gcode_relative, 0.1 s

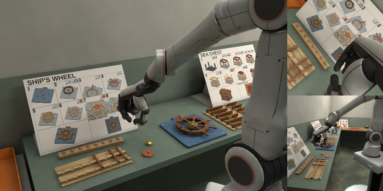R 499 -217 113, -1 -2 -100, 96 -27 0, 1, tips 24 50 154, 26 84 157, 9 61 105, -14 57 94, -30 55 84. Base. Camera 81 583 603, 39 -84 -38, -91 -42 -1

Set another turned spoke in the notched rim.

G91 G1 X8.0 Y13.0 Z-2.2 A0.2 B-0.1 C6.4 S0.7
